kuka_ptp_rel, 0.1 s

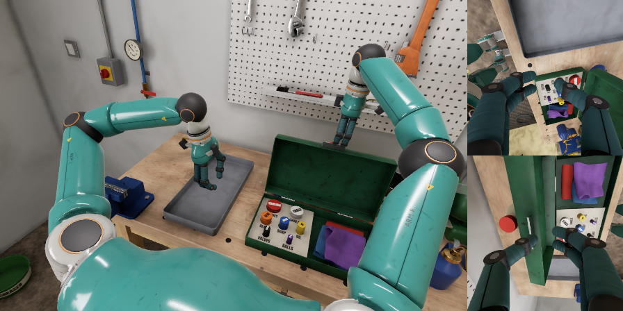R joints 137 54 -86 51 109 -108 -148, 600 -224 314, 8 0 -100, -99 7 -8, 21, tips 0 -20 145, 12 18 146, -12 19 146. L joints 114 69 -55 122 -70 92 68, 401 106 209, 15 -20 -97, 95 -24 20, 26, tips 0 22 145, 12 -21 147, -12 -21 146. Torso joints 428. Base. Camera -124 -93 665, 80 22 -55, 30 -95 5

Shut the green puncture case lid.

R: PTP_REL {A1 -0.50, A2 -3.17, A3 -0.34, A4 -6.02, A5 -0.98, A6 -0.51, A7 -3.32}
R: GRIP(21.3)
L: PTP_REL {A1 -0.83, A2 2.34, A3 0.84, A4 0.79, A5 0.63, A6 0.39, A7 -2.42}
